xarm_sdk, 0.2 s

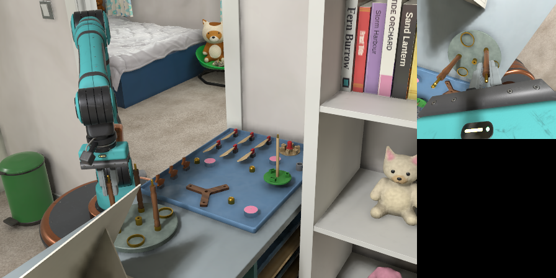R 528 -470 925, 0 0 -100, -83 -56 0, 14. Camera 1265 -1148 1494, -49 76 -42, 85 52 -6
arm.set_servo_cartesian([528.2, -469.6, 925.5, 179.8, 0.2, -56.3])
arm.set_gripper_position(106)

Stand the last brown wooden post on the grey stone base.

arm.set_servo_cartesian([528.2, -470.0, 922.9, 180.2, -0.1, -56.1])
arm.set_gripper_position(0)
